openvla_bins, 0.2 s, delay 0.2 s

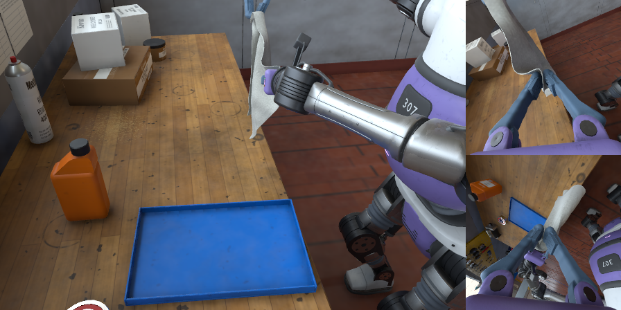R 50 -332 885, -19 94 28, 93 8 36, 2. L 102 -175 846, -5 -30 95, 100 3 6, 1. Camera 645, 0 -80 -60

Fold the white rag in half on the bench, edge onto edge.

138 133 143 133 133 129 5 136 126 124 100 121 125 0
